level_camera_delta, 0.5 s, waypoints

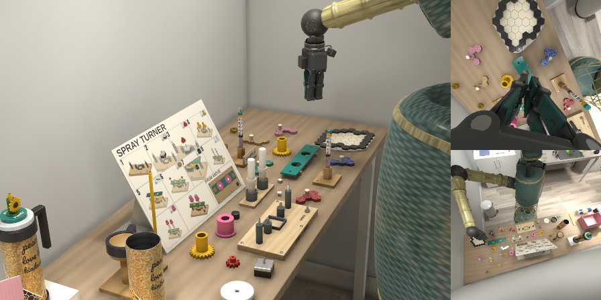R 265 700 1957, 1 100 0, 29 0 -96, 6. Base. Camera 926, -1 41 91, 100 3 0

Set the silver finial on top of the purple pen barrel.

R520498439498409500495 B500500500
